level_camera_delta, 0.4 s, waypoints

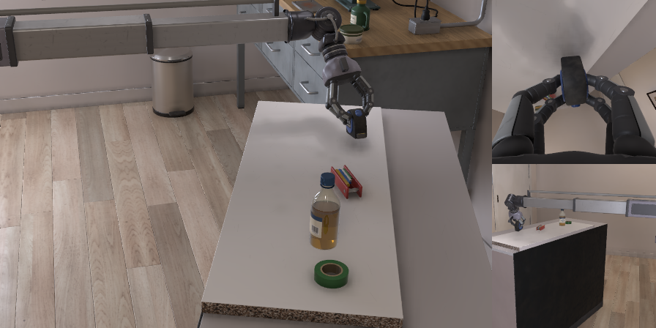R 272 714 1631, 28 75 -60, 96 -17 23, 27, tips 19 -21 146, 18 21 146, -18 23 146, -18 -20 146. Camera 818, 0 46 89, 100 -1 0

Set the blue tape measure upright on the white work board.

R361499519496471505485t500517494i500476491m500476490r500523490
